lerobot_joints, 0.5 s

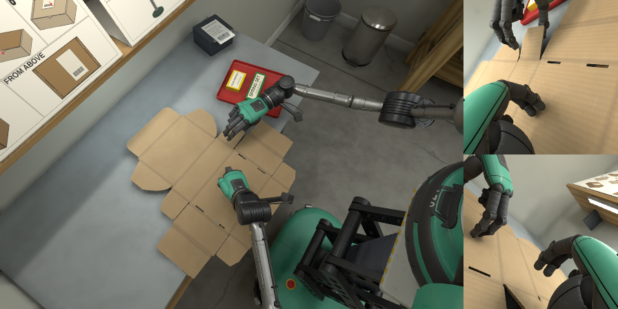R joints 31 23 -28 64 109 -54 -96, 561 -73 48, 30 55 -78, 20 76 61, 53, tips 14 12 124, 24 80 125, 6 80 125, -10 40 66, -21 39 60. L joints 25 39 -48 107 31 -52 8, 461 79 19, 11 2 -99, -75 66 -7, 71, tips 15 -4 125, 23 -89 125, 6 -89 125, -10 -40 66, -22 -39 60. Torso joints 313. Base. Camera 355 321 814, 20 -38 -90, -83 -55 5
{"right_j1.pos": 31.4, "right_j2.pos": 22.9, "right_j3.pos": -28.5, "right_j4.pos": 64.1, "right_j5.pos": 109.4, "right_j6.pos": -54.2, "right_j7.pos": -95.8, "right_grip.pos": 55, "right_thumb_x.pos": 13.9, "right_thumb_y.pos": 11.7, "right_thumb_z.pos": 124.3, "right_index_x.pos": 23.7, "right_index_y.pos": 80.0, "right_index_z.pos": 125.2, "right_middle_x.pos": 5.8, "right_middle_y.pos": 80.0, "right_middle_z.pos": 125.2, "right_ring_x.pos": -9.8, "right_ring_y.pos": 40.0, "right_ring_z.pos": 66.0, "right_little_x.pos": -20.9, "right_little_y.pos": 38.8, "right_little_z.pos": 59.6, "left_j1.pos": 25.3, "left_j2.pos": 38.6, "left_j3.pos": -48.4, "left_j4.pos": 106.8, "left_j5.pos": 31.2, "left_j6.pos": -51.6, "left_j7.pos": 7.9, "left_grip.pos": 73, "left_thumb_x.pos": 14.6, "left_thumb_y.pos": -3.9, "left_thumb_z.pos": 124.9, "left_index_x.pos": 23.2, "left_index_y.pos": -89.5, "left_index_z.pos": 125.5, "left_middle_x.pos": 6.2, "left_middle_y.pos": -89.3, "left_middle_z.pos": 124.9, "left_ring_x.pos": -10.4, "left_ring_y.pos": -39.8, "left_ring_z.pos": 66.3, "left_little_x.pos": -21.7, "left_little_y.pos": -39.2, "left_little_z.pos": 59.6, "t1.pos": 313.4, "forward.pos": 0.0, "left.pos": 0.0, "turn_left.pos": 0.0}

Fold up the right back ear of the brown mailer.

{"right_j1.pos": 40.5, "right_j2.pos": 23.5, "right_j3.pos": -42.3, "right_j4.pos": 72.8, "right_j5.pos": 92.1, "right_j6.pos": -48.4, "right_j7.pos": -73.5, "right_grip.pos": 52, "right_thumb_x.pos": 15.4, "right_thumb_y.pos": 14.8, "right_thumb_z.pos": 124.3, "right_index_x.pos": 23.6, "right_index_y.pos": 79.6, "right_index_z.pos": 125.2, "right_middle_x.pos": 5.9, "right_middle_y.pos": 79.5, "right_middle_z.pos": 125.2, "right_ring_x.pos": -9.7, "right_ring_y.pos": 40.5, "right_ring_z.pos": 66.2, "right_little_x.pos": -21.3, "right_little_y.pos": 38.9, "right_little_z.pos": 59.5, "left_j1.pos": 29.1, "left_j2.pos": 36.7, "left_j3.pos": -49.0, "left_j4.pos": 101.3, "left_j5.pos": 40.2, "left_j6.pos": -55.6, "left_j7.pos": 4.5, "left_grip.pos": 45, "left_thumb_x.pos": 15.7, "left_thumb_y.pos": -21.8, "left_thumb_z.pos": 123.8, "left_index_x.pos": 23.2, "left_index_y.pos": -80.0, "left_index_z.pos": 125.4, "left_middle_x.pos": 6.2, "left_middle_y.pos": -80.4, "left_middle_z.pos": 124.8, "left_ring_x.pos": -10.3, "left_ring_y.pos": -40.2, "left_ring_z.pos": 62.0, "left_little_x.pos": -20.2, "left_little_y.pos": -39.3, "left_little_z.pos": 55.4, "t1.pos": 313.0, "forward.pos": -0.1, "left.pos": 0.1, "turn_left.pos": 0.0}
